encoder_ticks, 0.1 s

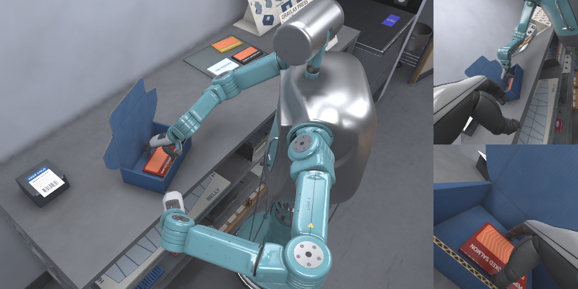R joints 64 1 -74 80 18 -92 82, 535 30 17, 1 0 -100, 98 -22 1, 96, tips 15 -11 123, 21 104 124, 4 106 125. L joints 58 90 -56 105 135 -59 -68, 408 352 164, 11 -23 -97, -35 90 -25, 45, tips 15 -16 125, 21 -77 125, 5 -77 125. Torso joints 328. Base. Camera 243 881 1040, 7 -68 -73, -99 -12 2
2779,2064,1202,2960,2257,998,2978,96,15,-11,123,21,104,124,4,106,125,2713,3072,1412,3246,3588,1379,1270,45,15,-16,125,21,-77,125,5,-77,125,328,0,0,2048

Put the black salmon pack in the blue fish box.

2789,2065,1201,2967,2267,990,2980,96,15,-11,123,21,104,124,4,106,125,2714,3072,1412,3247,3588,1379,1270,45,14,-17,124,21,-77,125,5,-77,125,327,0,0,2048
